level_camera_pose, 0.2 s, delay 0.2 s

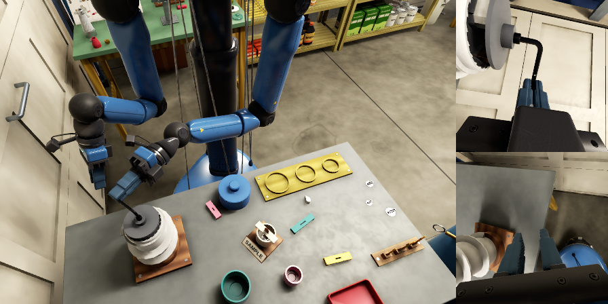R -398 654 400, -13 90 -40, -63 24 74, 27. L -284 564 305, -55 0 -84, 0 -100 0, 6. Base. Camera 1620, -3 80 60, 100 3 0
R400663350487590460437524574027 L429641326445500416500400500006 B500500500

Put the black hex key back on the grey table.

L430640327441500420499400501000
